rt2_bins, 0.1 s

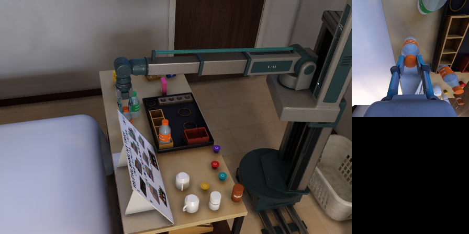R 895 252 156, 0 0 -100, -97 -24 0, 29. Base. Camera 703 1532 1225, -3 -75 -66, -100 0 4

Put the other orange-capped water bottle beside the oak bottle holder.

0 115 130 140 128 128 128 195 128 128 128
